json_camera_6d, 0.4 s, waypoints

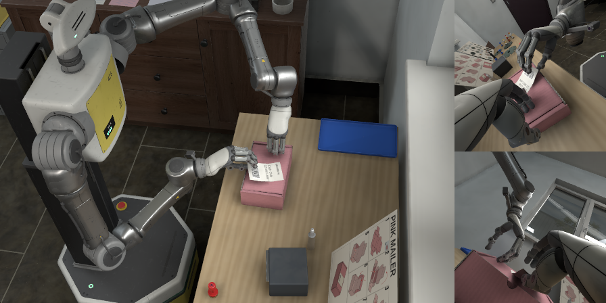R 74 37 1827, 88 25 41, 47 -61 -64, 21, tips 16 32 134, 25 69 135, 7 69 135, -12 70 131. L 161 -30 1897, 10 55 83, 18 -83 53, 41, tips 14 -22 134, 25 -79 135, 7 -79 135, -11 -79 131. Base. Camera 2259, -6 -65 -76
{"right": {"position": [0.074, 0.037, 1.827], "rotation": [-0.096, -0.753, 0.651, 0.472, -0.610, -0.636], "gripper": 0.021, "thumb": [0.016, 0.032, 0.134], "index": [0.025, 0.069, 0.135], "middle": [0.007, 0.069, 0.135], "ring": [-0.012, 0.070, 0.131]}, "left": {"position": [0.161, -0.030, 1.897], "rotation": [-0.979, -0.096, 0.181, 0.179, -0.829, 0.530], "gripper": 0.041, "thumb": [0.014, -0.022, 0.134], "index": [0.025, -0.079, 0.135], "middle": [0.007, -0.079, 0.135], "ring": [-0.011, -0.079, 0.131]}, "base": [0.000, 0.000, 0.000]}

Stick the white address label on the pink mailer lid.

{"right": {"position": [0.077, 0.049, 1.816], "rotation": [-0.095, -0.753, 0.651, 0.472, -0.610, -0.636], "gripper": 0.021, "thumb": [0.016, 0.032, 0.134], "index": [0.025, 0.070, 0.135], "middle": [0.007, 0.069, 0.135], "ring": [-0.012, 0.070, 0.131]}, "left": {"position": [0.160, -0.027, 1.903], "rotation": [-0.979, -0.100, 0.176, 0.179, -0.836, 0.519], "gripper": 0.044, "thumb": [0.014, -0.022, 0.134], "index": [0.025, -0.083, 0.136], "middle": [0.007, -0.082, 0.136], "ring": [-0.011, -0.079, 0.131]}, "base": [0.000, 0.000, 0.000]}
